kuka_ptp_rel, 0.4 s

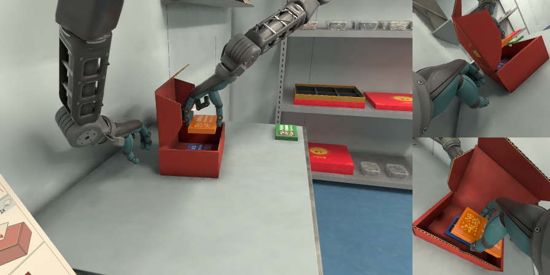R joints -33 16 -48 100 -53 -47 68, 162 -27 971, 0 0 -100, 99 12 0, 70, tips 15 4 125, 24 89 125, 7 89 125, -10 43 56. L joints 29 30 -91 52 -26 51 40, 300 111 917, -7 -43 -90, 14 89 -43, 36, tips 15 -22 124, 24 -72 125, 6 -72 125, -10 -40 66. Torso joints 732. Base. Camera -63 823 1254, 23 -91 -35, -97 -25 0

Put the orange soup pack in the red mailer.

R: PTP_REL {A1 5.23, A2 -4.83, A3 0.71, A4 -13.26, A5 -3.35, A6 5.45, A7 5.25}
R: GRIP(54.6)
R: SET_thumb({thumb_x 1.4, thumb_y 0.1, thumb_z 0.0})
